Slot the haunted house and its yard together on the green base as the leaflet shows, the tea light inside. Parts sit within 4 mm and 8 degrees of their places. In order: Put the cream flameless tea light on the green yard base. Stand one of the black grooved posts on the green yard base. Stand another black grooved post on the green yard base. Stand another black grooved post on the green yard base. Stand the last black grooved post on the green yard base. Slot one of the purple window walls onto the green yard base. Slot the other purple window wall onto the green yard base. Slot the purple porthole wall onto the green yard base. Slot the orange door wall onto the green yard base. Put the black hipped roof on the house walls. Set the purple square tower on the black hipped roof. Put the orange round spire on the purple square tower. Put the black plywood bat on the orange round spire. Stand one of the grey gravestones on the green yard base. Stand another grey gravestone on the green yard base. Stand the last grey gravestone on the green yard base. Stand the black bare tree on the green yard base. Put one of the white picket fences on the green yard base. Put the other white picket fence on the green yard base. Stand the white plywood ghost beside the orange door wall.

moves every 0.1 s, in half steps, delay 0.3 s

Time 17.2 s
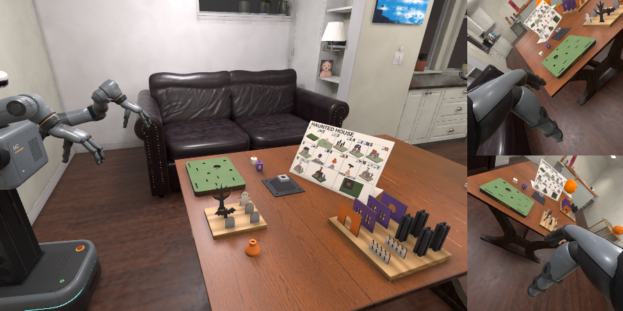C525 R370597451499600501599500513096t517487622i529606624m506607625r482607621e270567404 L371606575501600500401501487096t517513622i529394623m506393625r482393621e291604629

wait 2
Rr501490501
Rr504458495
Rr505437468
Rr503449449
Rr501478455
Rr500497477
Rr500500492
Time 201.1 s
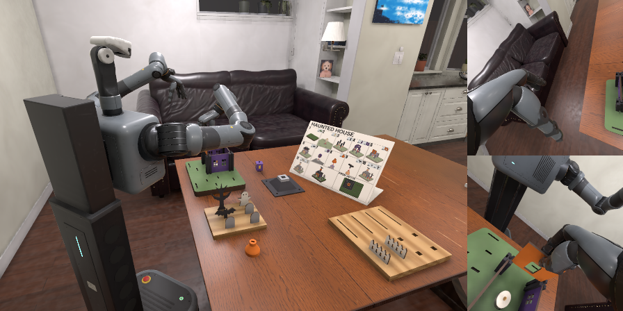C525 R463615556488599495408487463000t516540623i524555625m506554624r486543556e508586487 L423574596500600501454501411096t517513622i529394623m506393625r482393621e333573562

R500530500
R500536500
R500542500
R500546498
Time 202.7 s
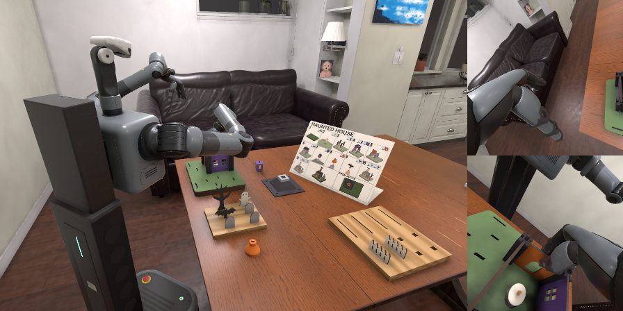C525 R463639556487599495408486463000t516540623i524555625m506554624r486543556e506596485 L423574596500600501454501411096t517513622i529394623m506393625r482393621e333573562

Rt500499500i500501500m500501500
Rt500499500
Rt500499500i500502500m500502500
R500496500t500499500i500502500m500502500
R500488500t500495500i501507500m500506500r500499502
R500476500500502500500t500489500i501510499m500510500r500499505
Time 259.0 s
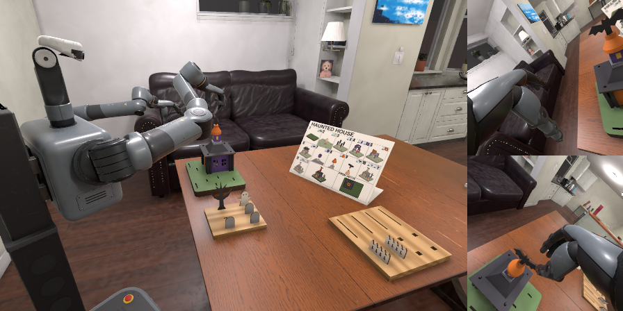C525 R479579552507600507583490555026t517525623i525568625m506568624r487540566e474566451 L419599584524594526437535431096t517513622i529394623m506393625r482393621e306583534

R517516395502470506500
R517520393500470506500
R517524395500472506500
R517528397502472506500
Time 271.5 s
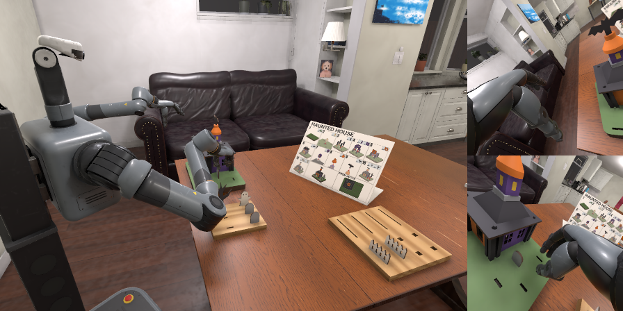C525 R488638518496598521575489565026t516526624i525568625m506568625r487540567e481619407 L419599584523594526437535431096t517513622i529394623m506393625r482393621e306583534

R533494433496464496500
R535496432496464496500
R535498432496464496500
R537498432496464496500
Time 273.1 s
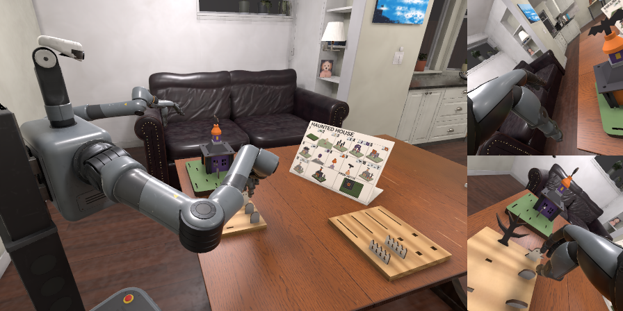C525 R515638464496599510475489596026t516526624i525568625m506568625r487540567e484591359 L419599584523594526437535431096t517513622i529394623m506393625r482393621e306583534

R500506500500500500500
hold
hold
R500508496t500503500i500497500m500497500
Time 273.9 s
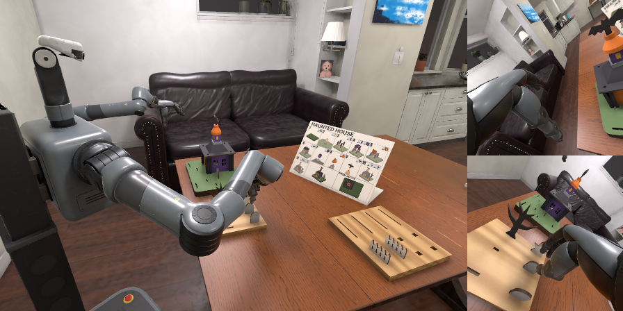C525 R516644462495599510468489594023t517527624i525566625m506566625r487540567e483595360 L419599584523594526437535431096t517513622i529394623m506393625r482393621e306583534

R500532500t499494502i500502501m500501501r500500501
R500520500
hold
hold
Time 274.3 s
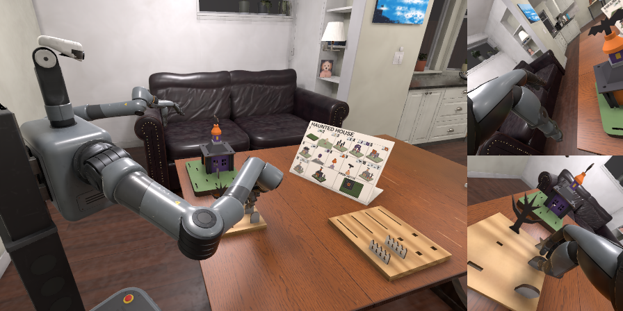C525 R516651461495599510468489594008t518537622i525560623m506562623r487540565e483598360 L419599584523594526437535431096t517513622i529394623m506393625r482393621e306583534

hold
Rt500506500i499495500m500496500
hold
Ri499494500m500495500
Rt500505500i499494500m500495500
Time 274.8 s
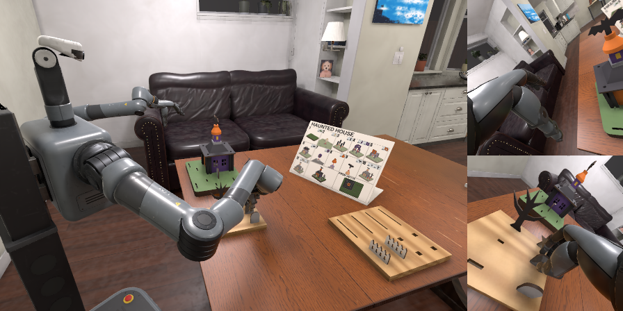C525 R516653461495599510468489594017t517530624i525563625m506564624r487540567e482599360 L419599584523594526437535431096t517513622i529394623m506393625r482393621e306583534

Rt500504500i499494500m500495500
Rt500505500i499494499m500495500
Rt500502499i500497499m500499500
Rt502516494i499492497m500495497r500500499
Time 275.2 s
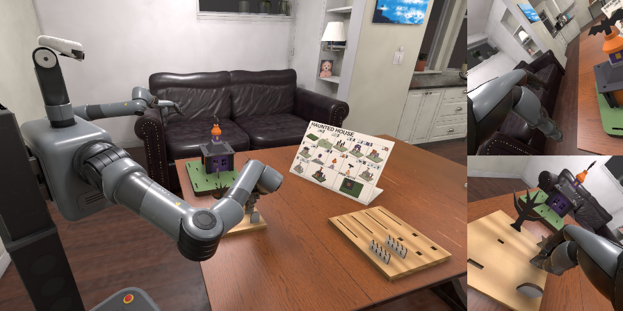C525 R516653461495599510468489594003t517537624i524556625m506557625r487540567e482599360 L419599584523594526437535431096t517513622i529394623m506393625r482393621e306583534

Rt504529486i499485493m500489493r500500497
Rt506536480i498480490m500484490
Rt506535481r500500497
Ri498479490m500484491r500500497
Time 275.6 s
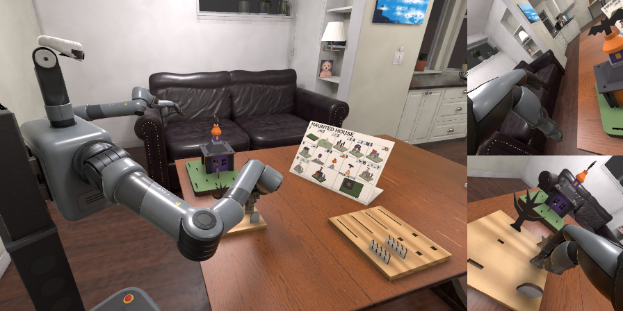C525 R516653461495599510468489594000t517538624i524555625m506555624r487540566e482599360 L419599584523594526437535431096t517513622i529394623m506393625r482393621e306583534

Rt506534482r500500497
Rr500500497
hold
R500492500r500501497
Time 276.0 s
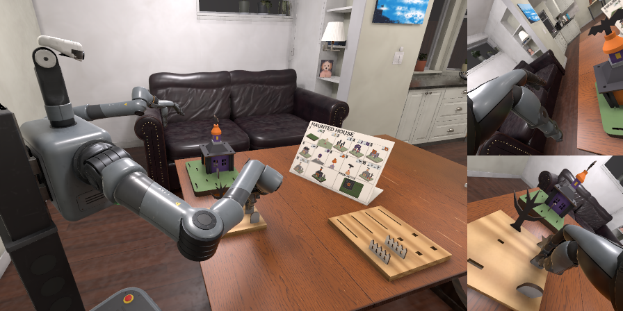C525 R516653461495599510468489594000t516540623i524555625m506555624r487540562e482599360 L419599584523594526437535431096t517513622i529394623m506393625r482393621e306583534

R500478500
R500460500
R498442500r500501499
R498432502500506500500
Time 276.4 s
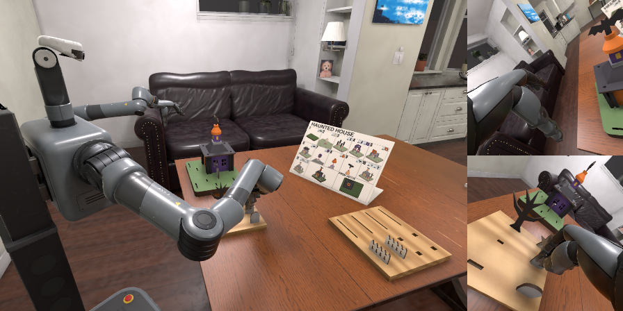C525 R516652461495599510468489594000t516540623i524555625m506555624r487541559e482599360 L419599584523594526437535431096t517513622i529394623m506393625r482393621e306583534

R496432504498514500500
R489440512500524500500
R483452521500532500500e499458486
R477464531500536502500e500458490
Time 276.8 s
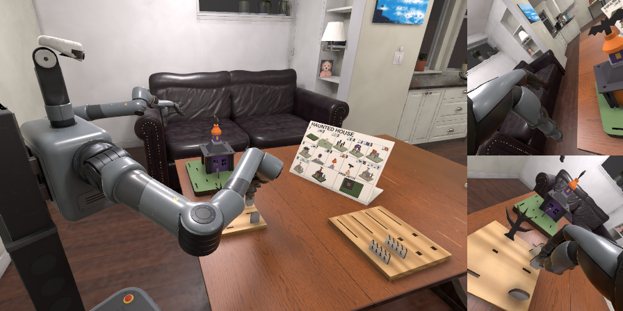C525 R516639462496599510471490595000t516540623i524555625m506555624r487542557e483594359 L419599584523594526437535431096t517513622i529394623m506393625r482393621e306583534

R470470541500536500500
R466478549502536500500
R464482552502536500500
R462488554502538500500
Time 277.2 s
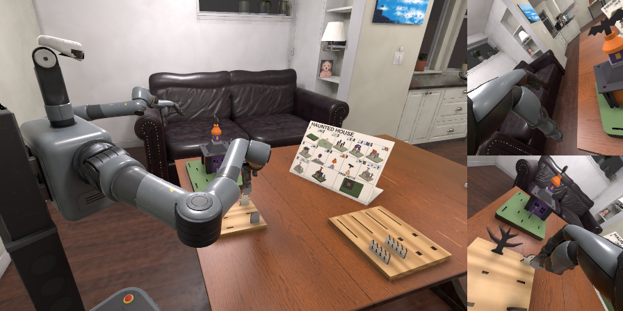C525 R512630467498600509494491599000t516540623i524555625m506555624r487542557e483585356 L419599583523594526437535431096t517513622i529394623m506393625r482393621e306583534

R461490558502538500500
R459494560502538500500
R459496558502538500500
R459500558502538500500
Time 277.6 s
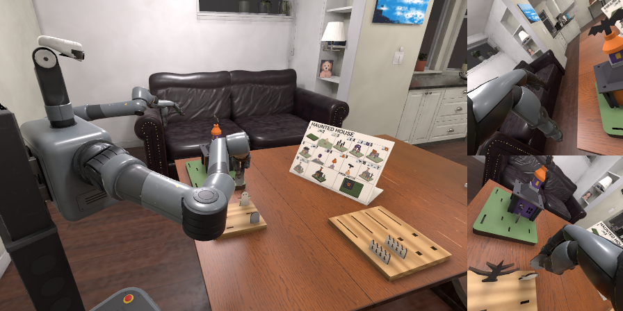C525 R504626478501600509522491597000t516540623i524555625m506555624r487542557e485585360 L419599584523594526437535431096t517513622i529394623m506393625r482393621e306583534

R459504558502536500500
R459508556500536500500
R459510556500538500500
R462514554500538498500
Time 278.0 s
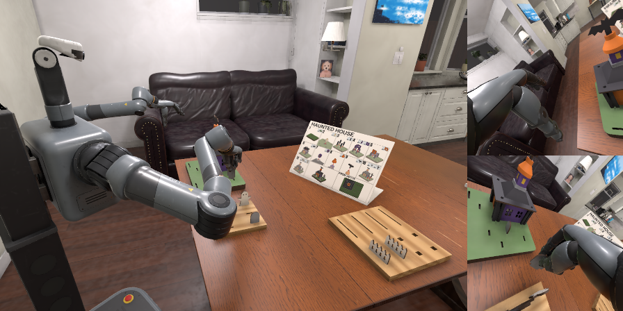C525 R496626491504600509547490587000t516540623i524555625m506555624r487542557e489596374 L419599584523594526437535431096t517513622i529394623m506393625r482393621e306583534

R462518552500536498500
R464522550500536500500
R466526547500536500500
R468532543500538498500
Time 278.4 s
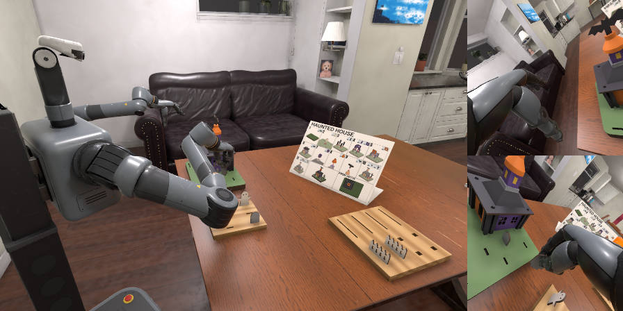C525 R487628503507600507570490571000t516540623i524555625m506555624r487542557e490605394 L419599584523594526437535431096t517513622i529394623m506393625r482393621e306583534

R474538535500538498500
R481542525502534500500e474516553
R489546516502528500500
R496542508500520500500
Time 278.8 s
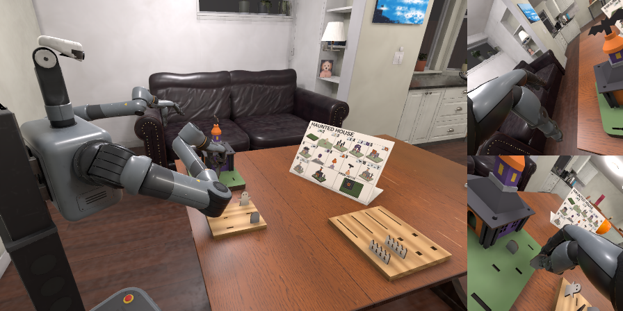C525 R480634513509599505587490549000t516540623i524555625m506555624r487542557e485611413 L419599584523594526437535431096t517513622i529394623m506393625r482393621e306583534

R498534502
R500522498
hold
hold
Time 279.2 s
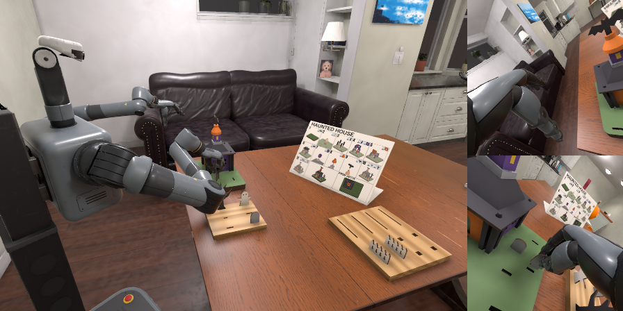C525 R478644516510599503594490532000t516540623i524555625m506555624r487542557e480615421 L419599584523594526437535431096t517513622i529394623m506393625r482393621e306583534

hold
R500504498502502498500
R500508496502504498500
R500510498
R500512500
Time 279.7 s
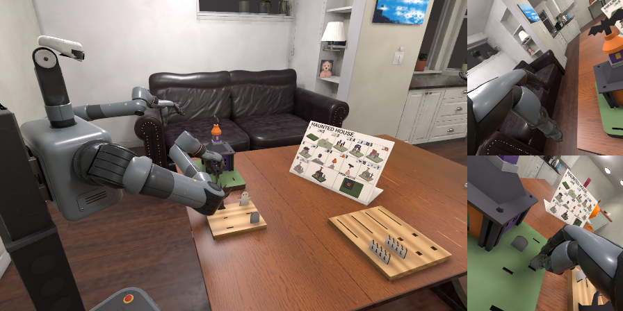C525 R478645515510599503594490532000t516540623i524555625m506555624r487542557e480616421 L419599584523594526437535431096t517513622i529394623m506393625r482393621e306583534

R500512500
R500512500
hold
hold
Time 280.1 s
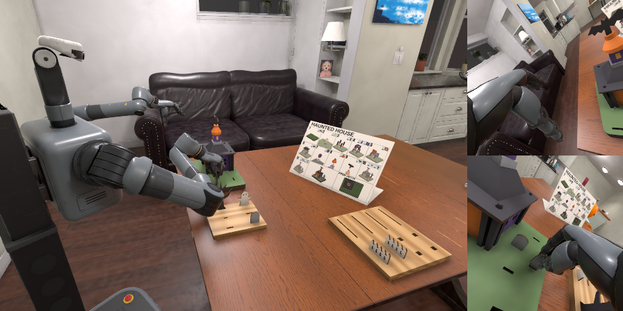C525 R479648515511599504595489530000t516540623i524555625m506555624r487542557e479617421 L419599584523594526437535431096t517513622i529394623m506393625r482393621e306583534

hold
R500502500
R500506500
R500510498
R500510498
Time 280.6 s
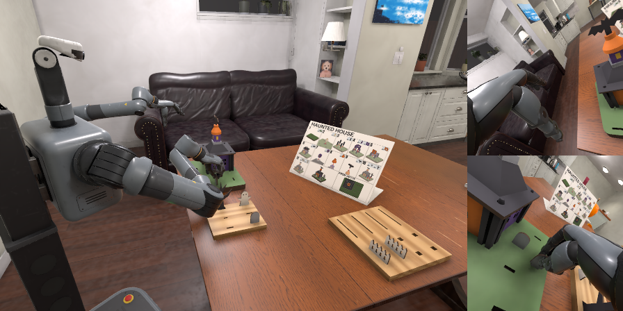C525 R479649515511599504595489530000t516540623i524555625m506555624r487542557e479618420 L419599584523594526437535431096t517513622i529394623m506393625r482393621e306583534

hold
hold
hold
R500498500t503518493i499489496m500492496
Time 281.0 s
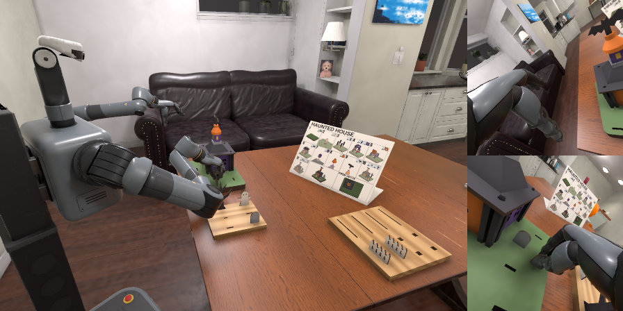C525 R479651515511599504595489530000t516540623i524555625m506555624r487542557e478618420 L419599584523594526437535431096t517513622i529394623m506393625r482393621e306583534

Rt500499500i500499500m500499500
Ri500501500m500501500
R500498500t500499500i500501500m500502500
Rt500499499i500502499m500502499
R500496500t500498500i500503500m500502500
R500488500t500492500i501510499m500508500r500499503
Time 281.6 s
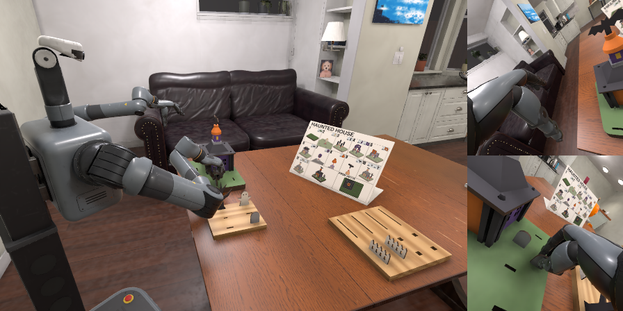C525 R479651515511599504595489530002t516537624i524556625m506556624r487542557e478618420 L419599584523594526437535431096t517513622i529394623m506393625r482393621e306583534

R500476500t500489500i501511499m500511500r500499505
R500460500500498500500m500508500r500499505e510484504
R502448498500492500500i500504500r500499506e516478499
R507448488502482502500i500501501
